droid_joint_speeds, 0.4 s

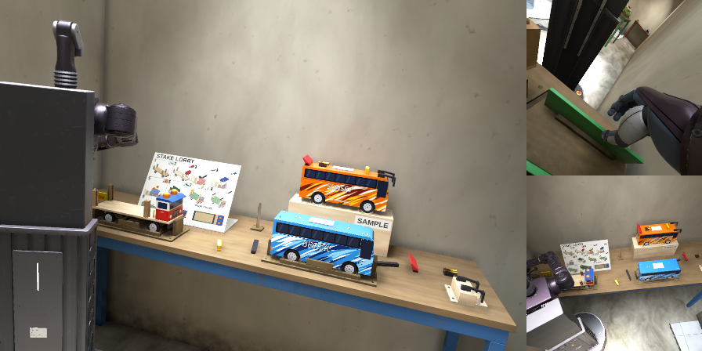R joints 75 -2 -102 64 120 -75 -98, 390 125 883, 0 0 -100, -91 41 1, 25, tips 12 21 105, 20 58 106, 5 58 105, -8 34 56, -18 33 50. Torso joints 714. Base. Camera -1254 -436 1358, 97 -16 -20, -14 -98 11

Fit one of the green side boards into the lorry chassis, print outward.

[-0.21, -0.13, -0.03, -0.35, -0.10, 0.00, -0.21, 0.69, 0.000, 0.000, 0.000, 0.000, 0.000, 0.000, 0.000, 0.000, 0.000, 0.000, 0.000, 0.000, 0.000, 0.000, 0.000, 0.000, 0.000, 0.000, 0.000]
